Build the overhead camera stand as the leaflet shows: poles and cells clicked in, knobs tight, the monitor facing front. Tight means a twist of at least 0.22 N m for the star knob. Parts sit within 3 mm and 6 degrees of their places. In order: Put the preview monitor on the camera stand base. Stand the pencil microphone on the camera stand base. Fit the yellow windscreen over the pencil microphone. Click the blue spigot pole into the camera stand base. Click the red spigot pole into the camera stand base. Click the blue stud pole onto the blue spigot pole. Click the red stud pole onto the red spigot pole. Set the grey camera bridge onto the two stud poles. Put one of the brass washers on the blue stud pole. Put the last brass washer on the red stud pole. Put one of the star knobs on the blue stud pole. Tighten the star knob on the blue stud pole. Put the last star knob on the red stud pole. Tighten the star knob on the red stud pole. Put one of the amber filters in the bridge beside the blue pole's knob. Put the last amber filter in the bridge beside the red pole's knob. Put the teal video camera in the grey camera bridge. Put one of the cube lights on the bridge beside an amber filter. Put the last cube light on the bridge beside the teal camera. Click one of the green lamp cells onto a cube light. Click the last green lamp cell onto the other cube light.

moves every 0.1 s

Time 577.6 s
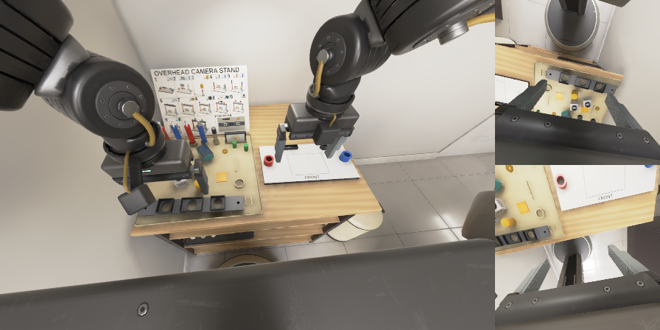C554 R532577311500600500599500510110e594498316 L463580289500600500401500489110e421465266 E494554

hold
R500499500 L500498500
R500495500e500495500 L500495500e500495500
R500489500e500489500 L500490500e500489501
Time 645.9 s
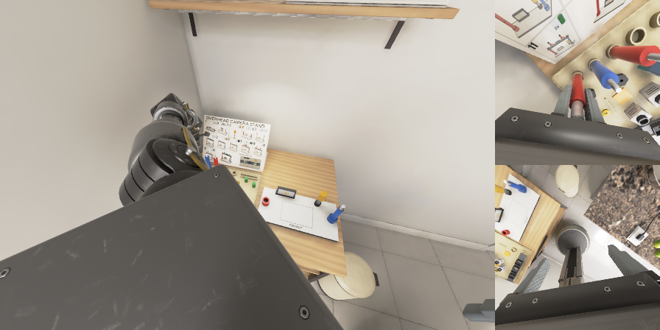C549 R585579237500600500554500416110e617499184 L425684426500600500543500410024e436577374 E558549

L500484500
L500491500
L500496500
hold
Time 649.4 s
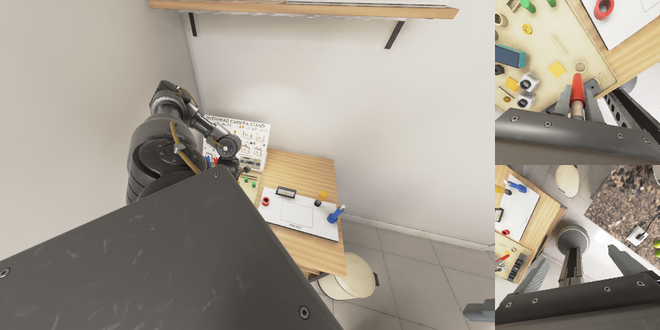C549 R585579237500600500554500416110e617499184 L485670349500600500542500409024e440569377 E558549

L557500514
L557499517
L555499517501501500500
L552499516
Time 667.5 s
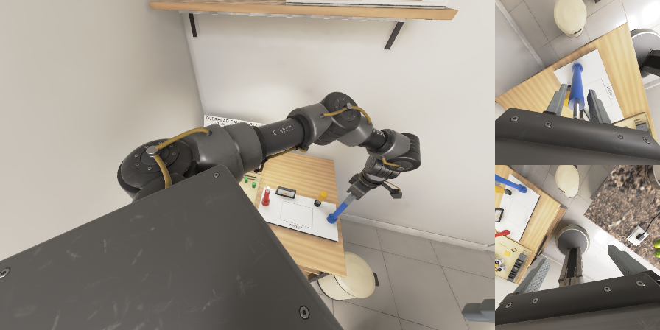C549 R585579238500600500554500416110e617500185 L606654337500600501417500444039e550559338 E558549

hold
R500500501 L499492501
L499477501
L500463501
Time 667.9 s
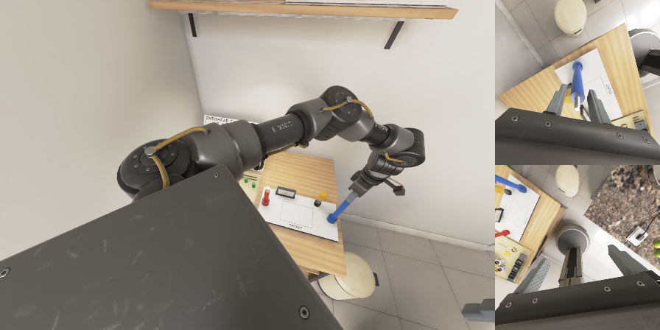C549 R585579238500600500554500416110e617500184 L606648337500600501417500444039e549556339 E558549

L500457499
L498459500500500500508
L495467501
L486482507499498501500
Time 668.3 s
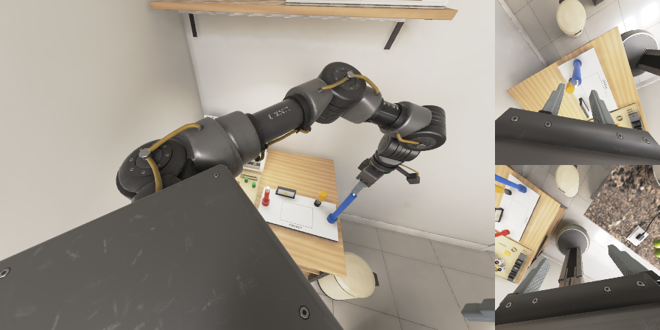C549 R585579238500600500554500416110e617500185 L605633338500600501417500444047e547545342 E558549

L473496516499496501500
L461506523500494500500
L453510526500494500500
L449511527500494500500
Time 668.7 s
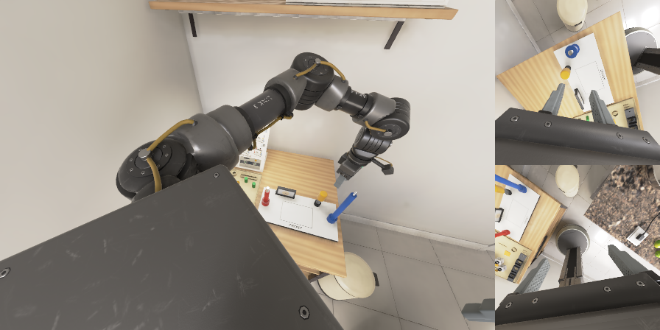C549 R585579238500600500554500416110e617500184 L588635347500600501422500437047e535544356 E558549

L450510526499493500500e456502537
L451510526499493500500e455502533
L451510526500493500500e455502529
L450511526500493501500e455504526
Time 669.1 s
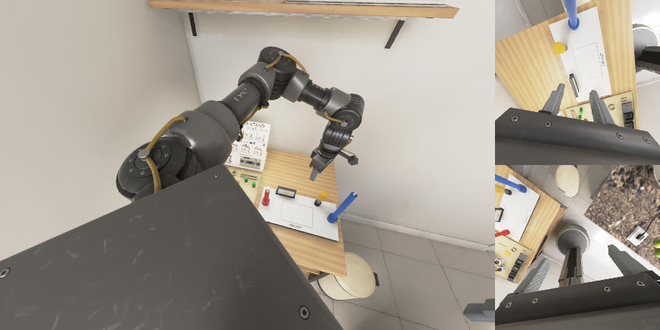C549 R585578238500600500554500416110e617499184 L568639358500600500429501430047e516545370 E558549

L450511527500494501500
L450511528500494501500
L450511527500493500500
L450510527500493500500
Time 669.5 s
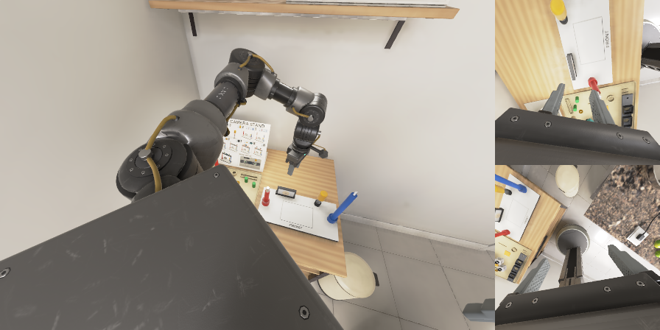C549 R585578238500600500554500416110e617499184 L547644368500600500436500423047e497548379 E558549

L449510526500493500500
R500500499 L451510526500493500500
L451511527500493500500
L451511527500494500500
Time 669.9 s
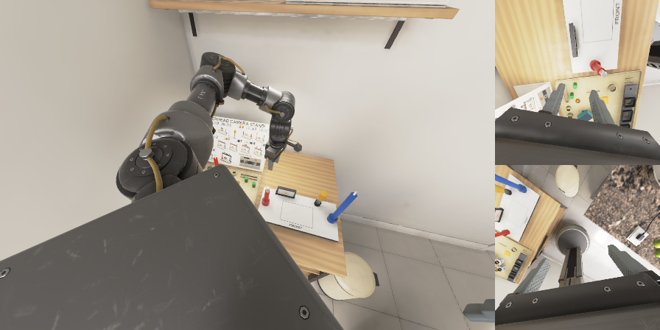C549 R585578237500600500554500416110e617499184 L527648380500600500443500418047e476551383 E558549

L450511527500494501500
L450510527500493501500
L450510527500493500500e456503497
L450511526500493500500
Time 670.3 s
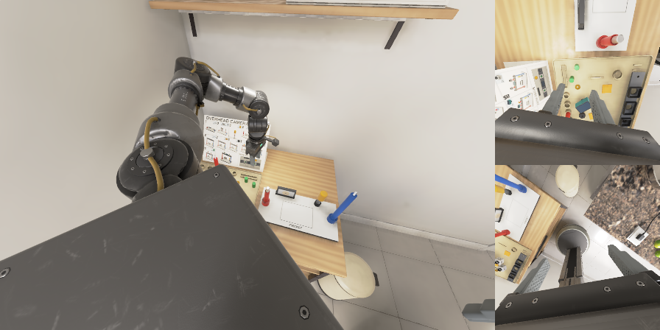C549 R585579237500600500554500416110e617500184 L506653390500600500451500413047e456554382 E558549

L450511527500493500500
L450511527500493500500
L451510527501494500500
L451510526501494500500
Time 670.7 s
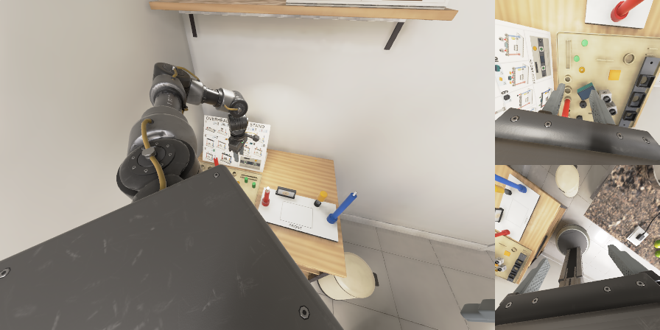C549 R585579237500600500554500416110e618500185 L486658401500600500460500408047e441556379 E558549

L451510527500493500500
L451510527500493500500
L450510526500493500500
L451510526501493500500
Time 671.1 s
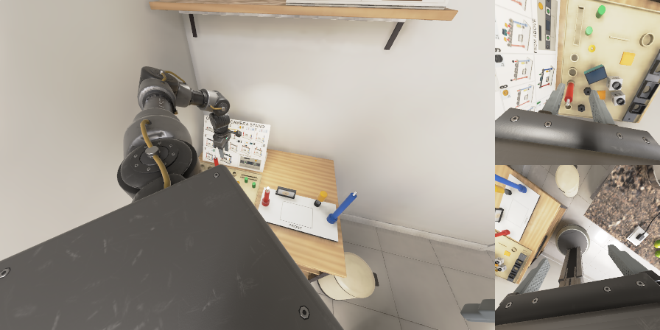C549 R585579237500600500554500416110e617500185 L465662412500600499469499405047e432557375 E558549

L455510525501494500500
L464512519500495501500
L477515512
L489514506501499500500
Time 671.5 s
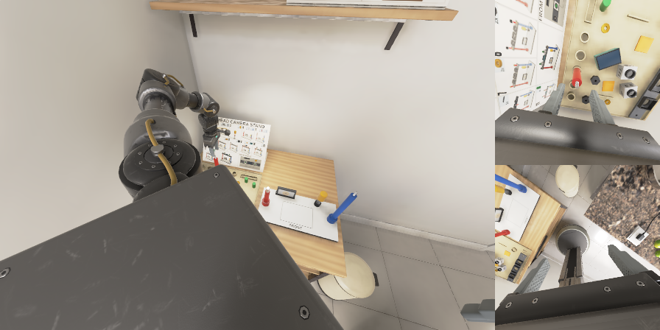C549 R585579237500600500554500416110e618500185 L452667419500600499475499403047e432559375 E558549

hold
hold
hold
hold
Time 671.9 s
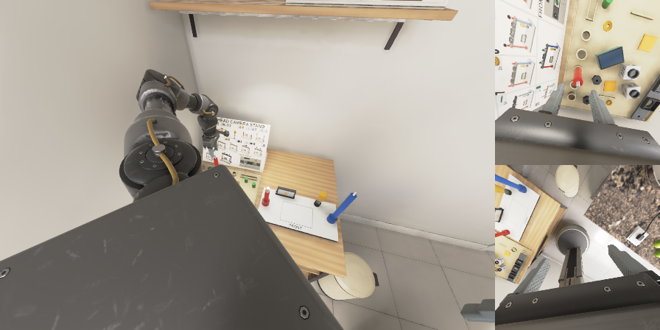C549 R585579237500600500554500416110e617500185 L452668420500600500475500403047e432560375 E558549

L501513500
L501526500
L500530499
L500527500
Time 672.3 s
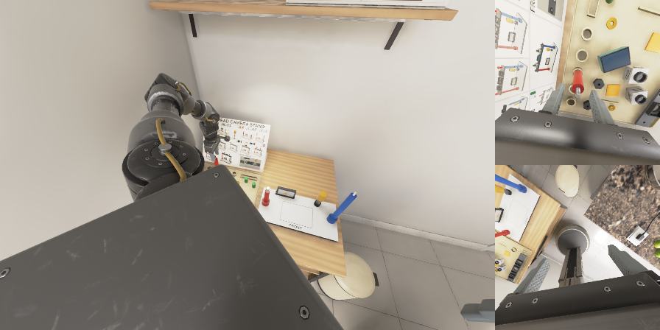C549 R585579237500600500554500416110e617500184 L452678419500600500475500403047e436563377 E558549

L500524500
L500522499
L500521499
L500519500
